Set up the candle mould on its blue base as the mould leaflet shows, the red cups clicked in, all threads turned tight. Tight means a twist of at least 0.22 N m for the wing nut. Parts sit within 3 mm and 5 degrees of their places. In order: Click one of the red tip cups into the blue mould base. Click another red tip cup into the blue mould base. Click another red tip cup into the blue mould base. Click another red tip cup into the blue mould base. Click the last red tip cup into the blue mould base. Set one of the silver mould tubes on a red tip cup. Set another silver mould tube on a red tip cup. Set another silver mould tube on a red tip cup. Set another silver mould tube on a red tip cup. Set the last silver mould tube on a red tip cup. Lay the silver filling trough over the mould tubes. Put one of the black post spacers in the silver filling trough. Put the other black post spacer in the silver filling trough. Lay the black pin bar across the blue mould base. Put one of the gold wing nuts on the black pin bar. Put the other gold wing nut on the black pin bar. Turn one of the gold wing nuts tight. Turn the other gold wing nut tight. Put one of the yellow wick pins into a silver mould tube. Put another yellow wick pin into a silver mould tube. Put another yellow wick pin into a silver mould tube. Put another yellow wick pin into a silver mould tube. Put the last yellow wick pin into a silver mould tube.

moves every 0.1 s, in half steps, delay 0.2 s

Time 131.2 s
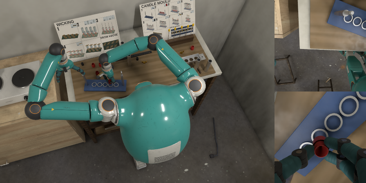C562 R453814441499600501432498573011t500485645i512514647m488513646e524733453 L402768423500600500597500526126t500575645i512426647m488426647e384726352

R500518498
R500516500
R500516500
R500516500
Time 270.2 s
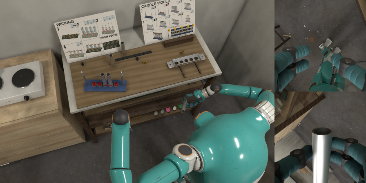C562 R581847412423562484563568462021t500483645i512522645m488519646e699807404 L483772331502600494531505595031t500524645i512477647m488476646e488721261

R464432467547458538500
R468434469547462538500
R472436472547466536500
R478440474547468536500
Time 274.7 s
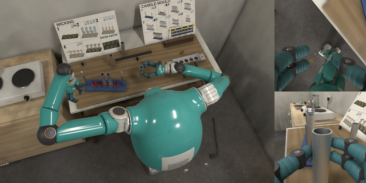C562 R506794448401514505504494600021t500483645i512522645m488519646e637803430 L413772394501600494549505587031t500524645i512477647m488476646e407721321

B516514492
B511509495
B505504498
hold
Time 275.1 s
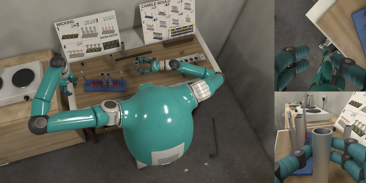C562 R499794455401514508507494600021t500483645i512522645m488519646e628803434 L405772403501600494552505585031t500524645i512477647m488476646e395721333

hold
hold
hold
hold
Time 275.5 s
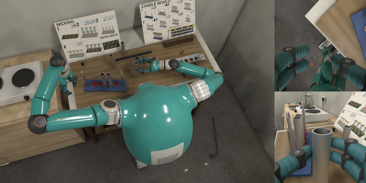C562 R499794455401514508507493600021t500483645i512522645m488519646e627803434 L405772404501600494552505585031t500524645i512477647m488476646e394721334

hold
hold
R502518500502500502500
R504536500502500504500
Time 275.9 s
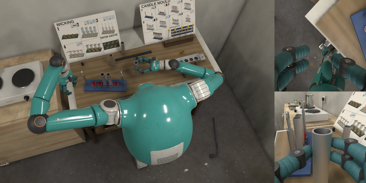C562 R499794455401514508507493600021t500483645i512522645m488519646e627803434 L405772404501600494552505585031t500524645i512477647m488476646e394721334

R504542500502500506500
R502540500
R502540500500500502500
R502538500
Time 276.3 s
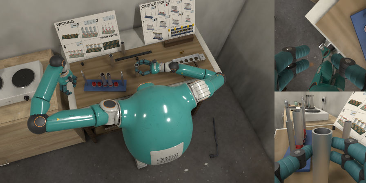C562 R499801455401511508507493599021t500483645i512522645m488519646e629803432 L405772404501600494552505585031t500524645i512477647m488476646e394721334

R502530500
R500520500
R500514502
R500512502
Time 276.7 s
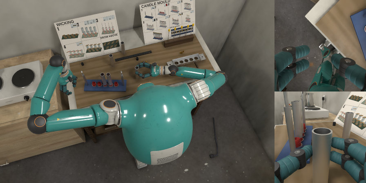C562 R500808455401510508507493599021t500483645i512522645m488519646e630800433 L405772404501600494552505585031t500524645i512477647m488476646e394721334

R500508500
R500504498500500500500
hold
R500504500
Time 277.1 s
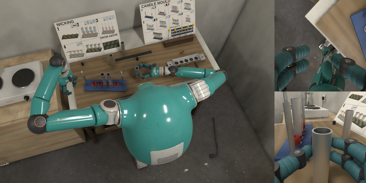C562 R500810455401510508508493599021t500483645i512522645m488519646e631798435 L405772404501600494552505585031t500524645i512477647m488476646e394721334

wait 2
Rt500510497i500494499m500487495
Rt500503499i500498500m500496499
Rt500499500i500501500m500501500
Rt500498500i500502500m500502500
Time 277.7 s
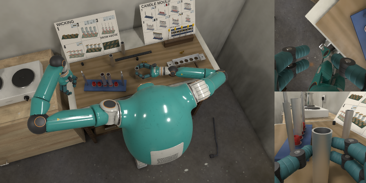C562 R500810455401510508508493599021t500482645i512522645m488519646e631798435 L405772404501600494552505585031t500524645i512477647m488476646e394721334

Rt500497500i500504500m500503500
Rt500496500i500504500m500504500
Rt500487500i500510501m500510500
Ri500508501
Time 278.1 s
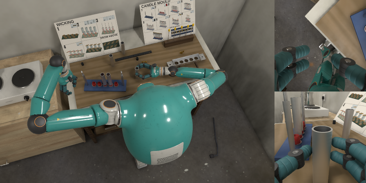C562 R500810455401510508507493599027t500479645i512524645m488522646e631798435 L405772404501600494552505585031t500524645i512477647m488476646e394721334

Ri500505501m500507500
hold
hold
hold
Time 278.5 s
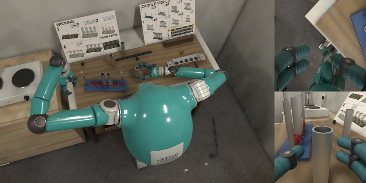C562 R500810455401510508507493599047t500467645i512532646m488531646e631798435 L405772404501600494552505585031t500524645i512477647m488476646e394721334

R502498500
R514490499
R526482496
R533478495e527504464
R534478497e524526448
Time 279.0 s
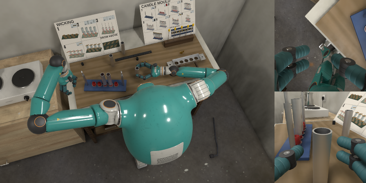C562 R502809455401510508508493599048t500467645i512532647m488531646e632797435 L405772404501600494552505585031t500524645i512477647m488476646e394721334

R534480497e524516454
R530478496e523500466
R518486497
hold
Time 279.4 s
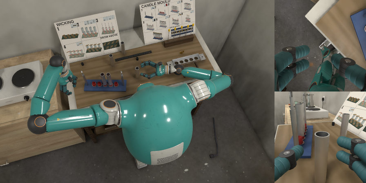C562 R509804454401510508507493599048t500467645i512532647m488532646e638797427 L405772404501600494552505585031t500524645i512477647m488476646e394721334

R500500500
hold
R500496500t500504500i500496500m500496500
R500482500t500505500i500495500m500495500
R500464500500500498500i500495500
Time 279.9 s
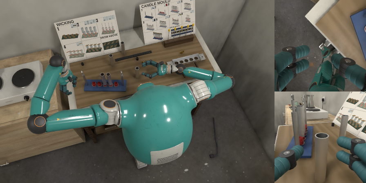C562 R511803454401510508507493599048t500467645i512532647m488532646e639797425 L405772404501600494552505585031t500524645i512477647m488476646e393721334

R498456500500500494500t500501500i500499500m500499500e509438541
R496454500499500490500t500505499i500496499m500496499e502456532
R494458498497500484500t500501500i500499500m500500501
R490472499496500474500t500507498i500495499m500495499
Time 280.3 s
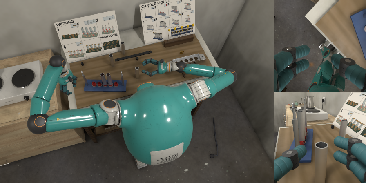C562 R511796454401512508507492599039t500471645i512528647m488527646e641788430 L405772404501600494552505585031t500524645i512477647m488476646e394721334

R488488501495500463500t500499500i500501500m500501500
R486494503495500458500t500506499i500496499m500496499
R486496503495500456500t500498501i500501501m500501501
R486496501495502458500
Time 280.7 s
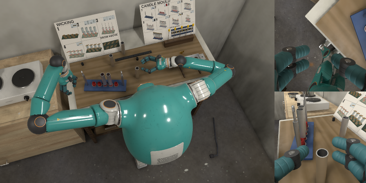C562 R509791454405531508506493600032t500476644i512525646m488524646e637785437 L405772404501600494552505585031t500524645i512477647m488476646e394721334

R486496501495502458500
R486496501495500456500
R484496501495500456500
R484498503495500456500
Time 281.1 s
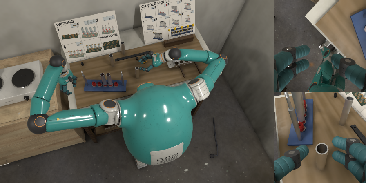C562 R506790455420559507505495600034t500474645i512526647m488525647e625776453 L405772404501600494552505585031t500524645i512477647m488476646e394721334

R484498503495500456500
R484498501495502456500
R484498501495502456500
R484498501495500456500e408440525
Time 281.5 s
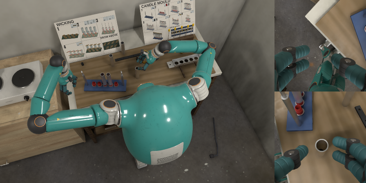C562 R504790455444583504503497600035t500474645i512526647m488525647e606765465 L405772404501600494552505585031t500524645i512477647m488476646e394721334

R482498501497500456500e410438517
R482498501497500458500
R484500501497502460500
R488500501496502468500
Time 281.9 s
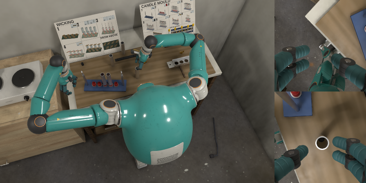C562 R501790455474597502503498600035t500474645i512526647m488525647e586752471 L405772404501600494552505585031t500524645i512477647m488476646e394721334

R492502501498500478500e456472497
R496510500e480482498
R498516500500500498500
R500512500
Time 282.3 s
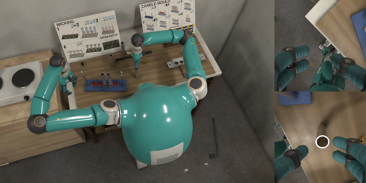C562 R499791456499600500503500600035t500474645i512526647m488525647e571746471 L405772404501600494552505585031t500524645i512477647m488476646e393721334

R500504500500500500500
hold
hold
R504512502
R506524504
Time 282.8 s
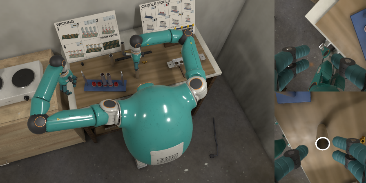C562 R499793455500600500503500600035t500474645i512526647m488525647e571746471 L405772404501600494552505585031t500524645i512477647m488476646e394721334

R506532504
R504534502
R502532500
R500526500
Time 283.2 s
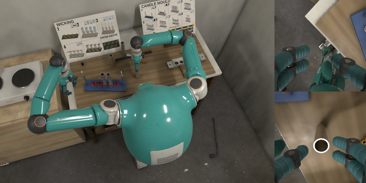C562 R499797456500600500503500600035t500474645i512526647m488525647e572748471 L405772404501600494552505585031t500524645i512477647m488476646e394721334

R500516500
hold
hold
Rt500504500i500495500m500495500
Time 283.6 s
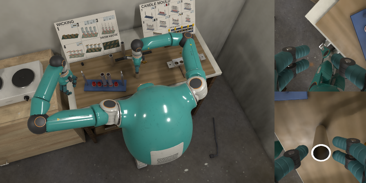C562 R500803456500600500503500600035t500474645i512526647m488525647e573751471 L405772404501600494552505585031t500524645i512477647m488476646e394721334

Rm500494500
Rt500504501i500494500
Rt500504501i500494500m500494500
Rt500505500i500494500m500494500
Rt500506500i500494500m500494500
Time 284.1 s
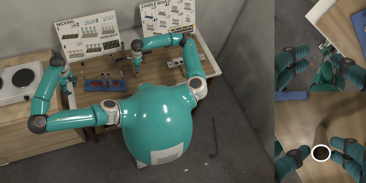C562 R500803456500600500503500600027t500477645i512521647m488521647e573751471 L405772404501600494552505585031t500524645i512477647m488476646e394721334

Rt500502500i500499500m500494500
Rt500504499i500497499m500497499
Rt500509496i500493497m500494497
Rt500514494i500489496m500491496
